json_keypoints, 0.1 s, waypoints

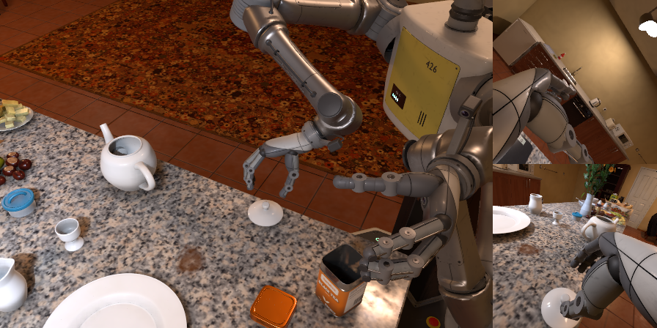R 523 84 91, 33 23 -91, 86 -48 19, 60, tips 12 13 134, 25 89 135, 6 89 135, -11 90 131. L 546 456 404, 98 -19 0, -19 -98 1, 104, tips 9 10 133, 25 -112 135, 7 -113 135, -11 -113 131. Camera 758 734 764, -21 -73 -66, -96 28 -1
{"right": {"points": [483.7, 56.0, 200.7, 489.4, 102.9, 83.4, 557.5, 64.6, 98.4], "thumb": [12.4, 12.9, 134.0], "index": [24.8, 88.6, 135.4], "middle": [6.4, 88.9, 135.4], "ring": [-11.2, 89.5, 131.4]}, "left": {"points": [428.4, 479.5, 403.2, 534.1, 395.5, 404.2, 558.2, 516.8, 403.2], "thumb": [8.8, 9.9, 133.1], "index": [24.9, -112.5, 134.8], "middle": [6.5, -112.5, 135.3], "ring": [-11.4, -113.2, 131.3]}}

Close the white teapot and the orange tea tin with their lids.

{"right": {"points": [483.5, 56.8, 173.0, 499.4, 97.9, 58.0, 547.0, 71.1, 68.5], "thumb": [14.8, 26.1, 134.0], "index": [24.8, 75.2, 135.4], "middle": [6.4, 75.0, 135.4], "ring": [-11.2, 76.2, 131.4]}, "left": {"points": [428.5, 479.2, 403.4, 534.2, 395.2, 404.4, 558.3, 516.5, 403.5]}}
